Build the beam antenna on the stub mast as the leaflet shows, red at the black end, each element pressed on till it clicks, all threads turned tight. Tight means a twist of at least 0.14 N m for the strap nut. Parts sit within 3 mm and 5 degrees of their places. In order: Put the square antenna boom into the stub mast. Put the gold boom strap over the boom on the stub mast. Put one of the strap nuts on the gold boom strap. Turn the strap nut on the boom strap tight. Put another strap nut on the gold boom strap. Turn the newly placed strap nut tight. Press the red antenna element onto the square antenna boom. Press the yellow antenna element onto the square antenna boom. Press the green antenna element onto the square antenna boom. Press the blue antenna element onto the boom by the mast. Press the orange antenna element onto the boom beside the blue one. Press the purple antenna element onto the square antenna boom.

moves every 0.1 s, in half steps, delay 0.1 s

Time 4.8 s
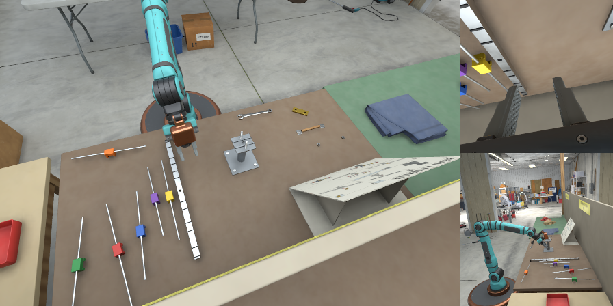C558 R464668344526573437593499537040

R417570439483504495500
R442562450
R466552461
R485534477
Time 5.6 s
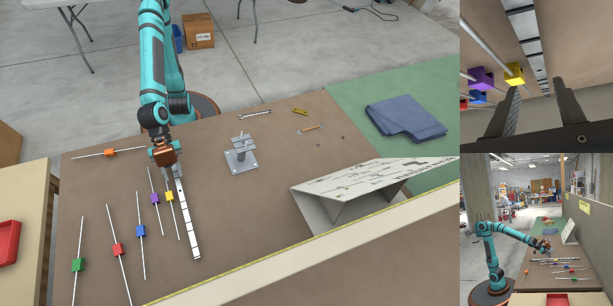C558 R452681333526568431594500535040

hold
hold
hold
R499496504
R499494504
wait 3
R507512492
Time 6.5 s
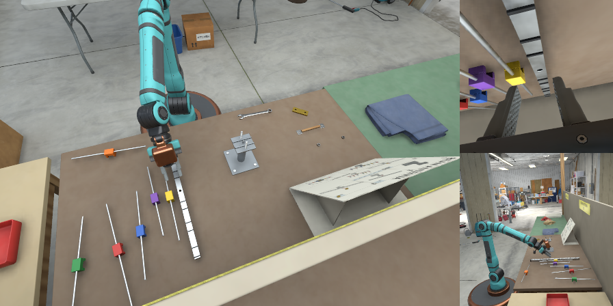C558 R452680334526568431594500535040

R513526482
R519544473500502500500
R519552471
R514550480
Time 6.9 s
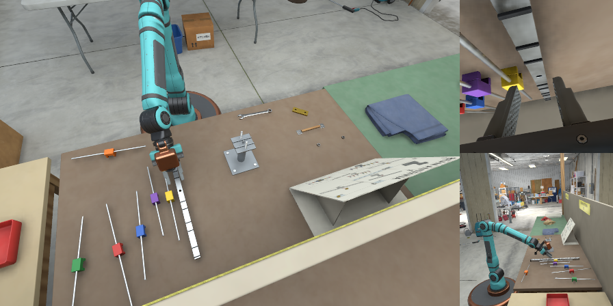C558 R454686330526568431594500535040

R508540490
R501524496
hold
R499504502
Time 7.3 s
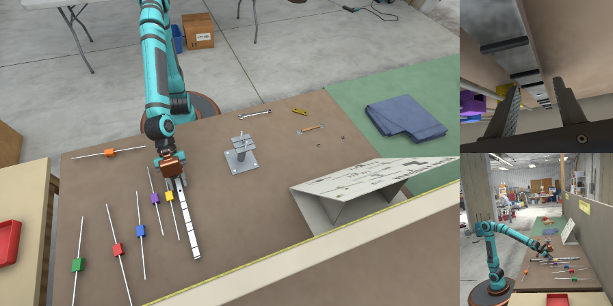C558 R455691328525568431594500535040

R499500502498500499460
hold
hold
hold
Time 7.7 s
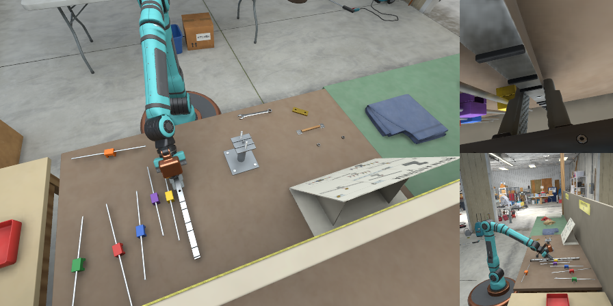C558 R455692328526567431594500535019

R501492503
R501470503
R501444503
R499422502
R499416502
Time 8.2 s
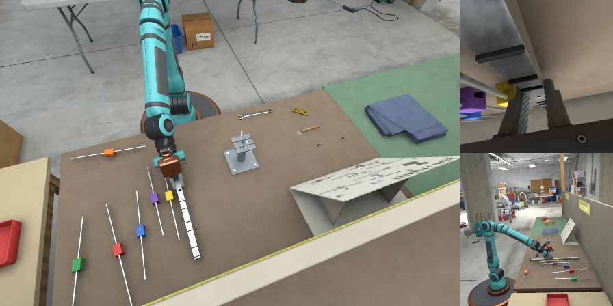C558 R455687328526567431594500535019

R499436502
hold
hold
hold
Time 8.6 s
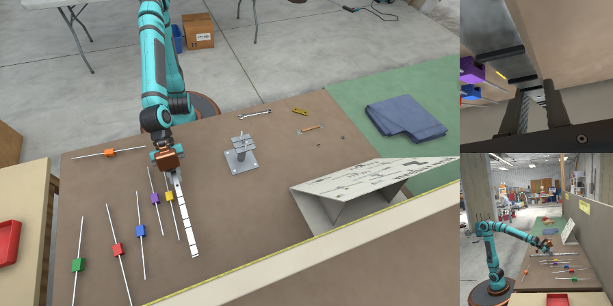C558 R455678328526567431594500535019

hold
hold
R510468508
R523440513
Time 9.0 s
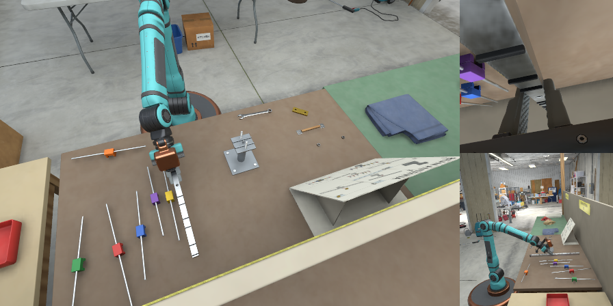C558 R456677328526567431594500535019

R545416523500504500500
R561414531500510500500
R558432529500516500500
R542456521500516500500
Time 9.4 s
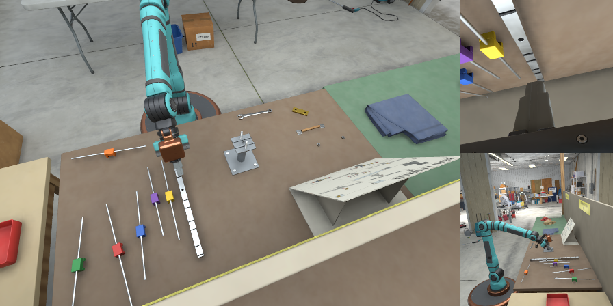C558 R463665332523568430595500531000

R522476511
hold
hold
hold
